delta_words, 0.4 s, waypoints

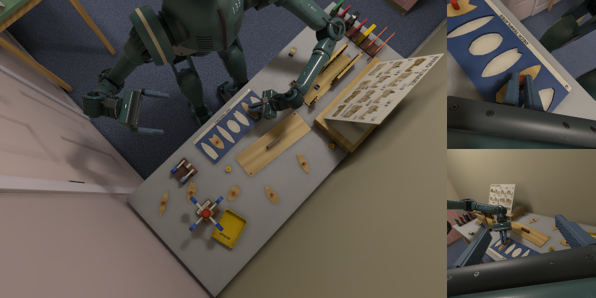R -198 758 258, 99 11 -9, -9 -7 -99, 110. L 112 1056 381, -71 70 7, 9 0 100, 10. Base. Camera 1827, -1 98 19, 100 1 0

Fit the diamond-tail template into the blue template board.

L down 7 close 10 B500500500
